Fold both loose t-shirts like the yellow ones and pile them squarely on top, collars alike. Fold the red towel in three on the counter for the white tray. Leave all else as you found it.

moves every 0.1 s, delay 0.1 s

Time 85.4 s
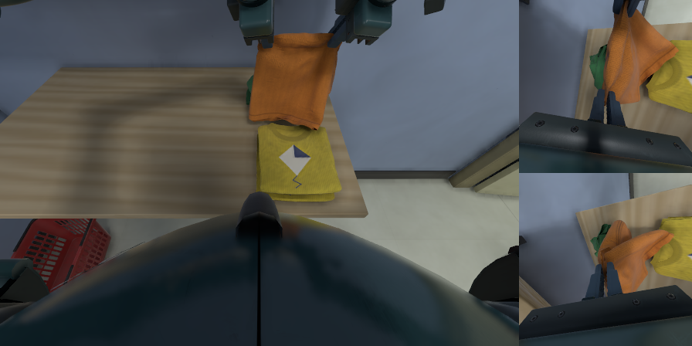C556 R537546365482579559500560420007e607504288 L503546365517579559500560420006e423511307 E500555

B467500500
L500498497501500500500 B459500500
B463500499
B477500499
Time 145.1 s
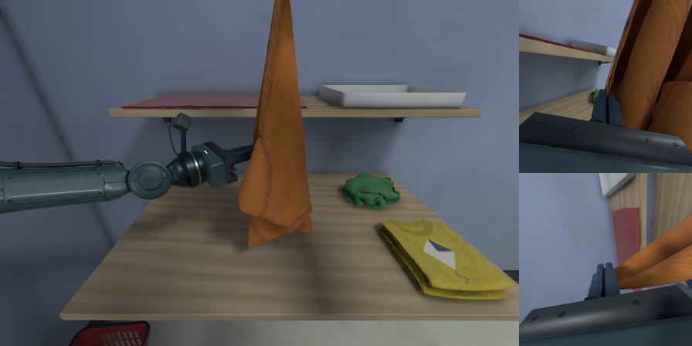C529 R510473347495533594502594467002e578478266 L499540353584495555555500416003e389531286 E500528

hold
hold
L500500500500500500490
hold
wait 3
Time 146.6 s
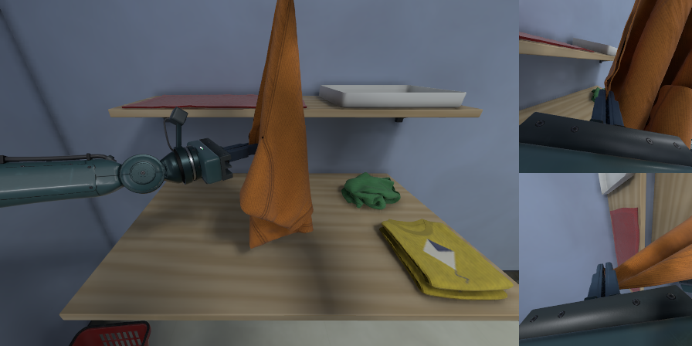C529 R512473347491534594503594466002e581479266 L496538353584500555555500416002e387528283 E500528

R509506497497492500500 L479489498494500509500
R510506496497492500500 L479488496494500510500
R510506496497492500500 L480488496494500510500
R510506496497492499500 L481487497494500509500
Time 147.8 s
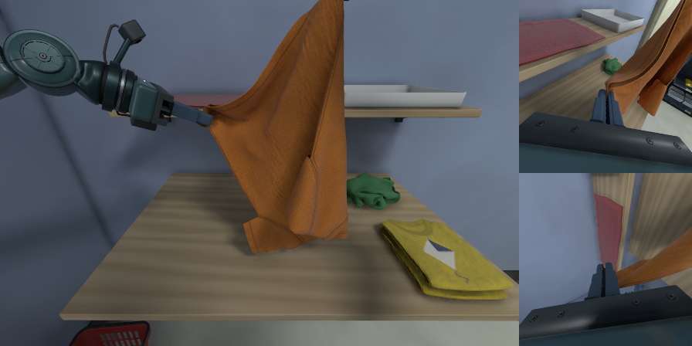C529 R524481342462544581518590460002e603492267 L474522348575544550553507415002e383510266 E500528

R509506495498492499500e512512499 L488483493505505514500
R509506495499493499500 L490483493506506514500
R509506495499493499500 L491483492505507514500
R508506495499493499500 L492483492505506514500
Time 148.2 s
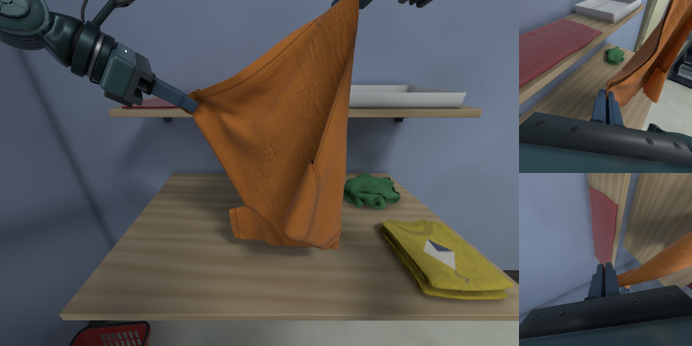C529 R528484340454546576524589460002e608497266 L469515345569555548543522412002e384506264 E500528

R508506494498493499500 L494483492505506514500
R507506494499494499500 L496482491504506513500
R507506495499494500500 L497482492503505512500
R507506494499494500500 L497482491503505512500
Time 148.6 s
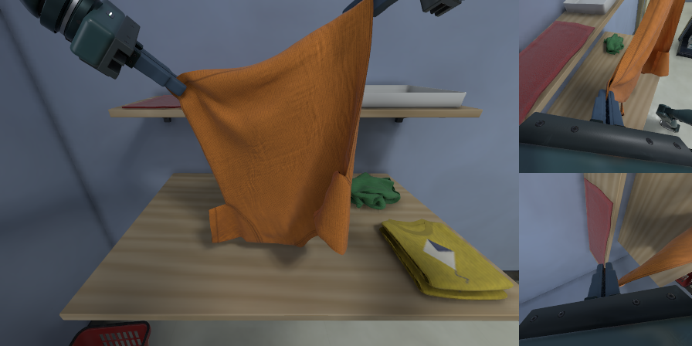C529 R531486337448548570529588461002e612501265 L466507341561565545529535411002e388501264 E500528

R507507494499494499500 L497481490503505513500
R506507494499494499500 L498480490503506513500e514483497
R505506494499494499500 L499480490503506512500
R505505494499495500500 L499482490503505511500
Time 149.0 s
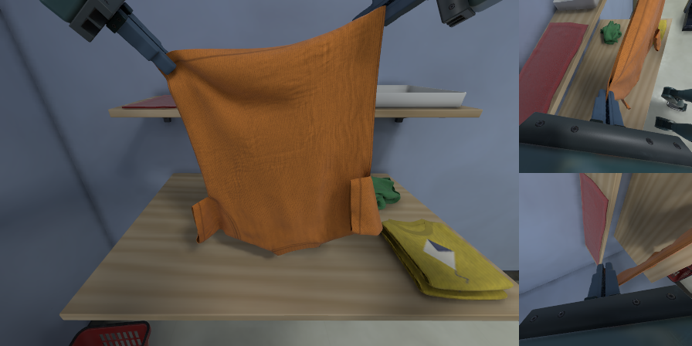C529 R534489335442549565533587463002e616506265 L465499337551574544515543411002e393495263 E500528

R504504495500496500500 L499485491502504509500e510494504
R503504496500497499500 L499488494502504507500
R502503498 L499492496501503505500
R501501499500499500500 L500495498
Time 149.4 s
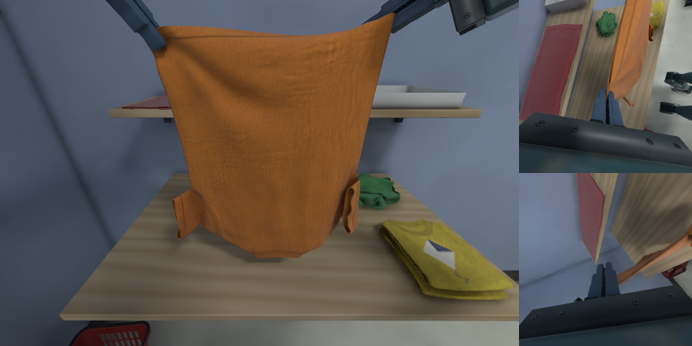C529 R536491333438550561536587465002e618509264 L465493333544579543502547412002e398491264 E500528

hold
L500500500
hold
hold
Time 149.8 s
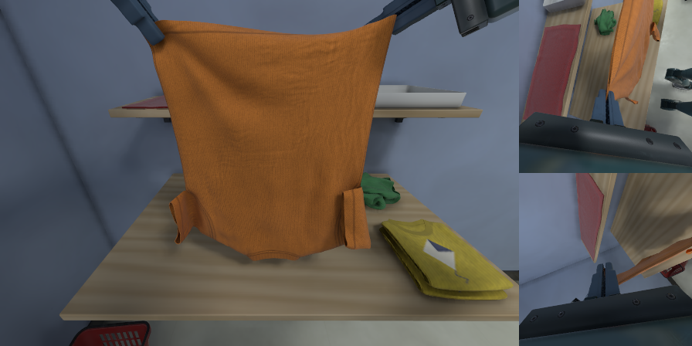C529 R536491332437550560536587465002e618509264 L465491332542580543500547412002e399490264 E500528

hold
hold
hold
hold
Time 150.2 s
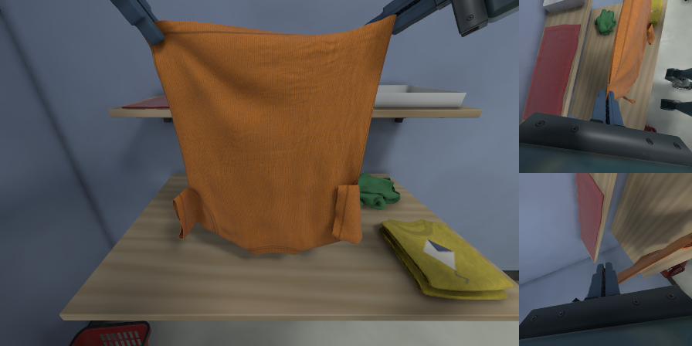C529 R536491332438550560536587465002e618509264 L465491332543580543501547412002e398490264 E500528

hold
hold
hold
hold
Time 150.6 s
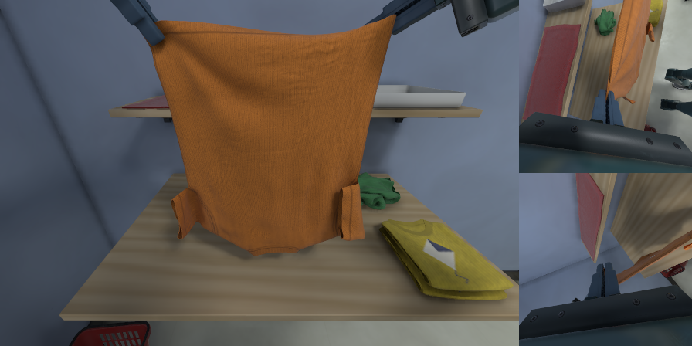C529 R536491332438550560536587465002e618509264 L464491332543580543501547412002e398490264 E500528

hold
hold
hold
hold
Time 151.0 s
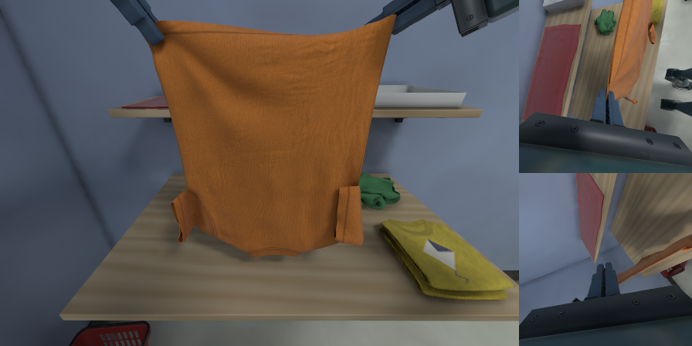C529 R536491332438550560536587465002e618509264 L464491332543580543501547412002e398490264 E500528

hold
hold
hold
hold
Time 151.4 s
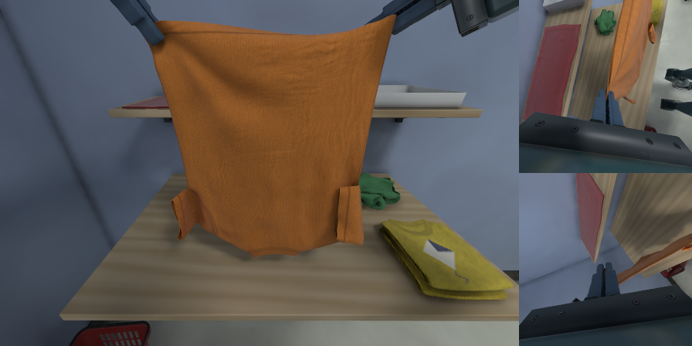C529 R536491332438550560536587465002e618509264 L464491332543580543501547412002e398490264 E500528

hold
hold
hold
hold
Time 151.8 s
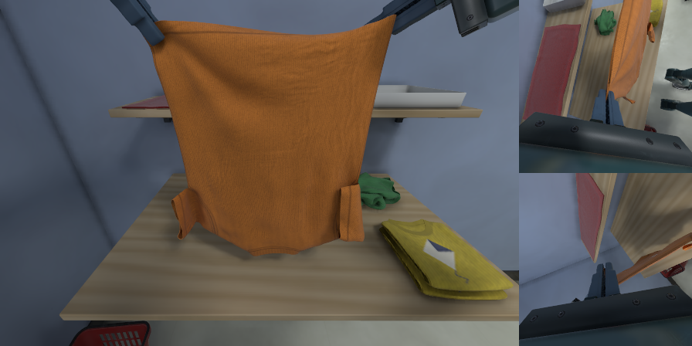C529 R536491332438550560536587465002e618509264 L464491332543580543501547412002e398490264 E500528

hold
hold
hold
hold
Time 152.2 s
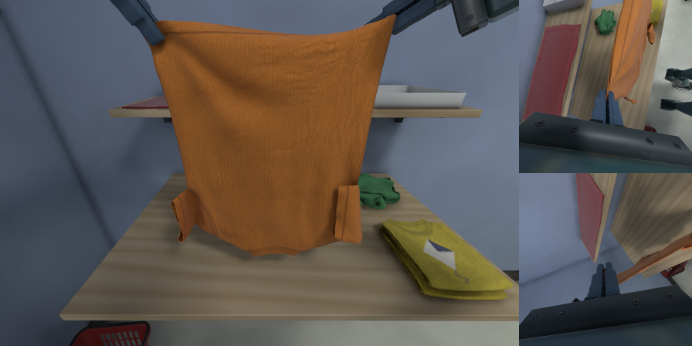C529 R536491332438550560536587465002e618509264 L464491332543580543501547412002e398490264 E500528

hold
hold
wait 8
R500500496 L499500496
R499500491 L498500492499500500500
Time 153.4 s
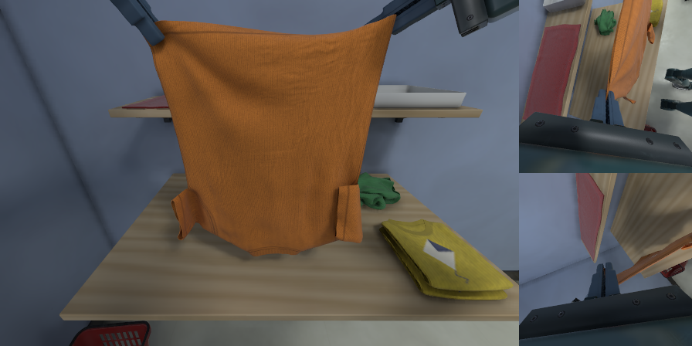C529 R536491332438550560536587465002e618509264 L464491332543580543501547412002e398490264 E500528

R499500485 L497500486498500500500
R499500482 L497500482498501501500
R499501479 L496501478497501501500e491506498
R499502477 L495502477496500500500
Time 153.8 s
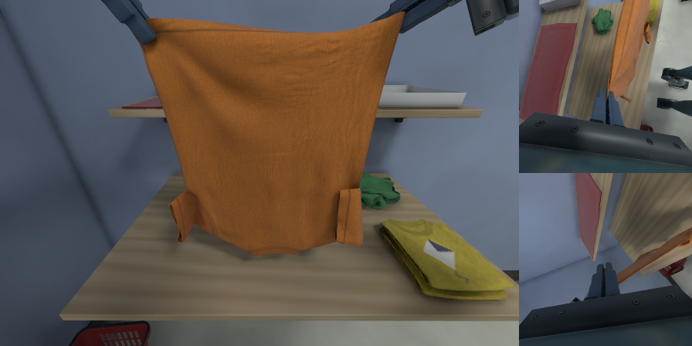C529 R535491327438550560536587465002e620510262 L464492327542581541500545411002e396491262 E500528

R498503477 L494503478497500500500
R497503478 L495503478497500500500
R497503480e503500490 L495503479497500500500e492508499
R498504482 L495504482497501501500
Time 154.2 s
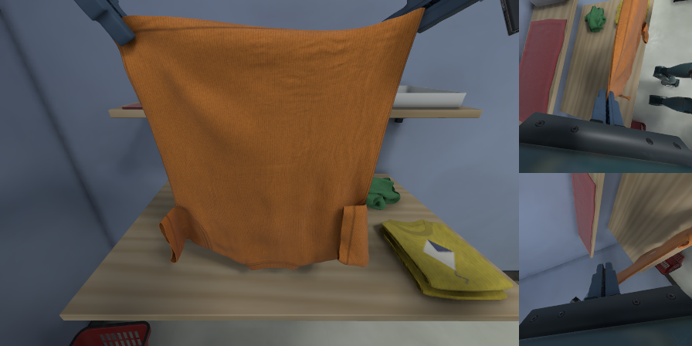C529 R534493317438550560536587465002e622511258 L462493318542582537500541409002e392494260 E500528

R497504484 L495505484497501501500
R497505484 L495505484498500500500
R497508485 L494508485498500500500
R496513485 L494512486498500500500
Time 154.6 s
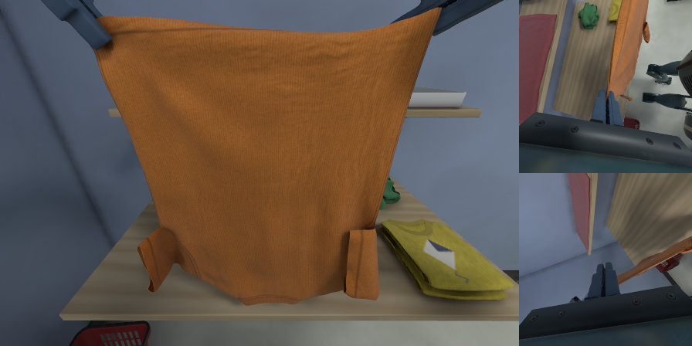C529 R533494310438550560536587465002e624511255 L459495310542584534500538407002e389496259 E500528

R495517487 L494517487498500500500
R494520487 L494520487498500500500
R494521489 L495521489
R495522492 L496522492e488512492
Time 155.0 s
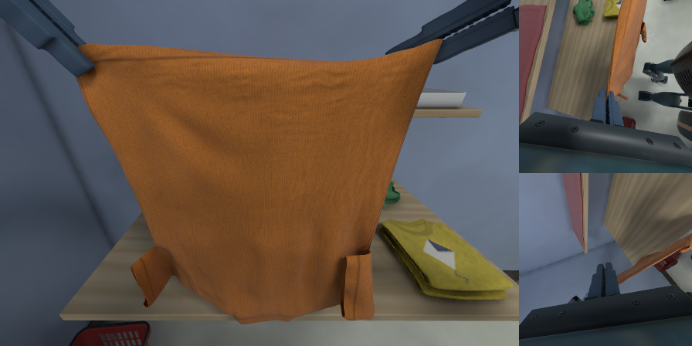C529 R531501304438550560536587465002e626514252 L457501304542585532500536407002e383501256 E500528

R497519496 L496520495
R498518498 L497517498
R499516501 L498516502
R499515505 L498515505
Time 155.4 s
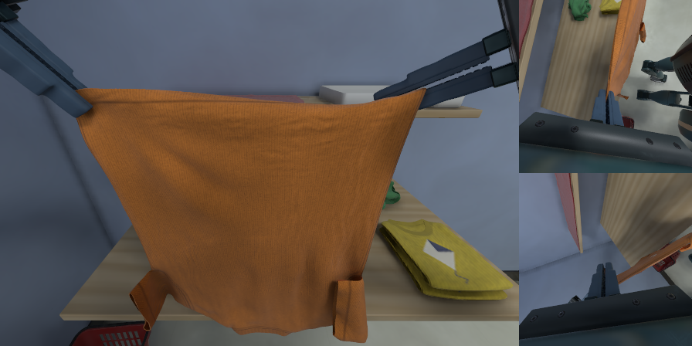C529 R530510302438550560536587465002e628518251 L456510302542585532500535406002e379506253 E500528

R499515508 L498515507501500500500
R499514510e501502499 L499514509502500500500
R499513512 L499513513503500500500
R500513514 L499513515503501500500
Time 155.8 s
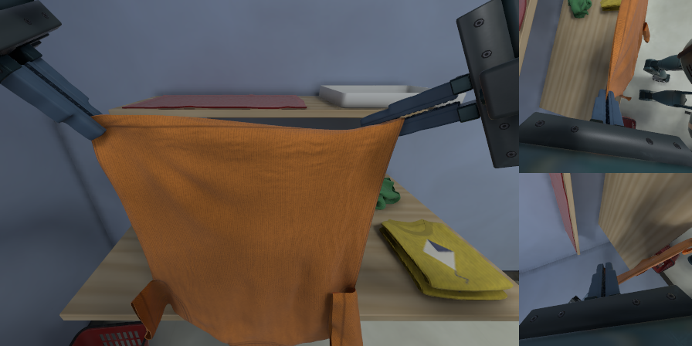C529 R529516305438550560536587465002e628520251 L455517305542584533500536407002e377510254 E500528

R500514517 L499513518504500500500
R500513520 L499512520505500500500
R500512523 L499511522505500500500e500503502
R500512526 L499511525505500500500
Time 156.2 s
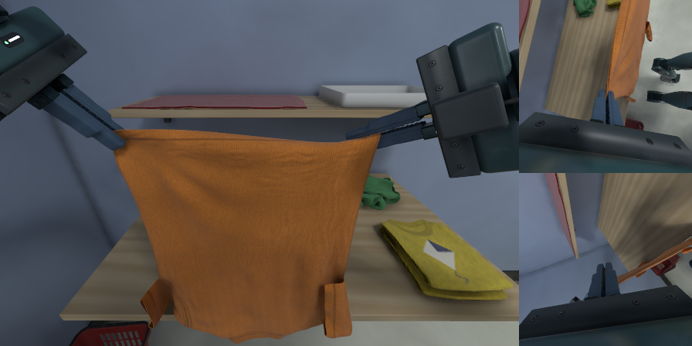C529 R529522312437550560536587465002e628521253 L455522312542582538500542409002e376513255 E500528

R500510525 L500509525505500500500
R500508523 L500508523505500500500
R500505519 L500505519504500500500
R501504513 L499503513503500500500
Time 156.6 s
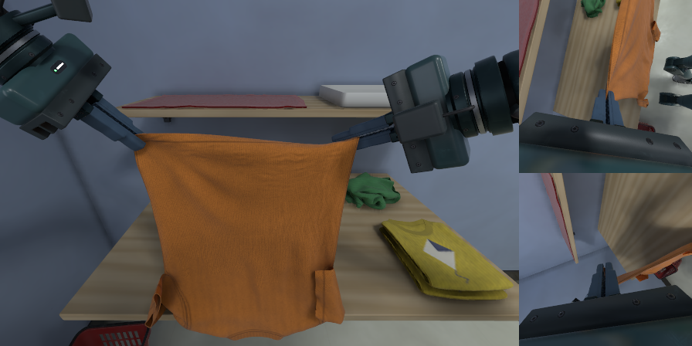C529 R528526323437550560536587465002e627522258 L455526323542580543500548412002e377514258 E500528

R501502507 L500502507
hold
hold
hold
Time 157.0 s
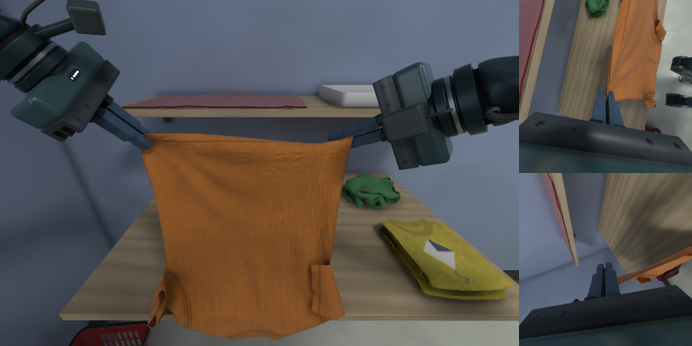C529 R528527326437550560536587465002e626522260 L455527327542579545500550413002e377514259 E500528

hold
L499499500
hold
L499499499
R500500500500500499500
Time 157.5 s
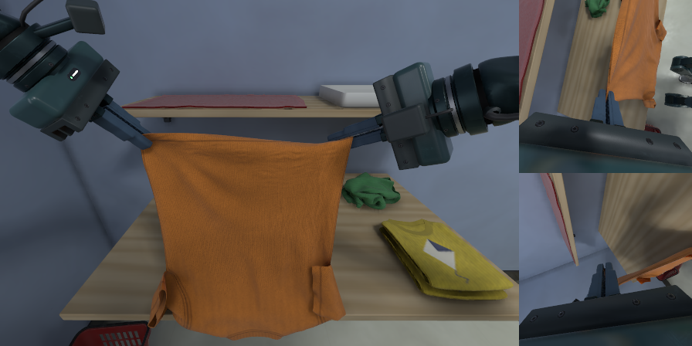C529 R528527326438550560536587465002e626522260 L454527326542579545500550413002e377514259 E500528

hold
hold
hold
B506500500
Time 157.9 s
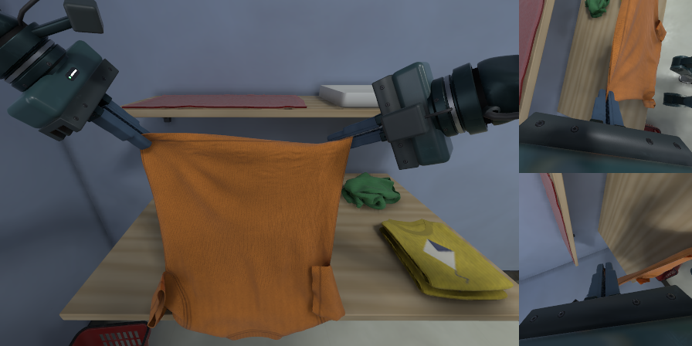C529 R528527326438550560536586465002e626521260 L454527326542579545500550413002e377514259 E500528

B520500500
B535500500
B543500500
L500501502 B540500500
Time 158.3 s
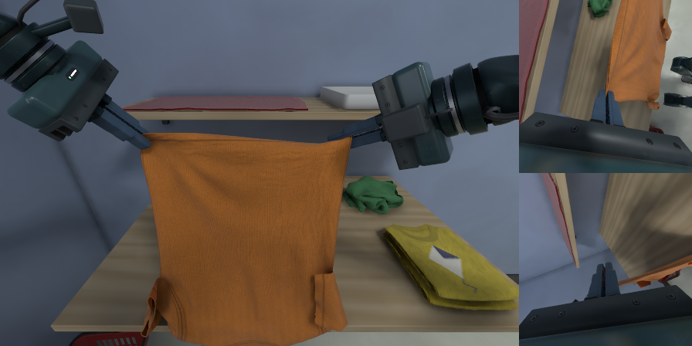C528 R528527326438550560536586465002e626522260 L454527326542578546500550414002e377514259 E500528

B527500500
hold
hold
hold
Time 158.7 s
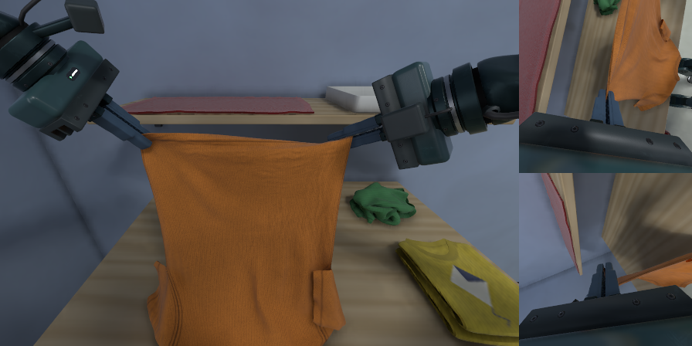C529 R528527326438551560536586465002e626521259 L454527326542579545500550413002e377514258 E500528

hold
hold
hold
hold
